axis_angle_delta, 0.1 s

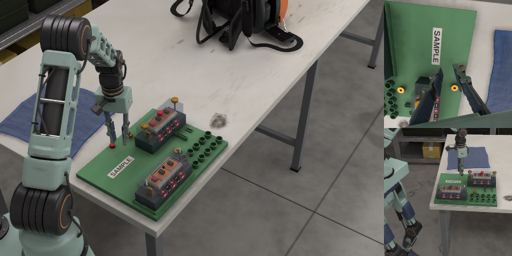R 368 374 948, 0 -1 -100, -69 72 -1, 28. Base. Camera -101 -791 2066, 40 64 -66, 84 -54 0

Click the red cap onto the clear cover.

position: -0.9 3.5 -1.8; rotation: 0.19 0.04 0.98 3.6
base: 0.0 0.0 0.0
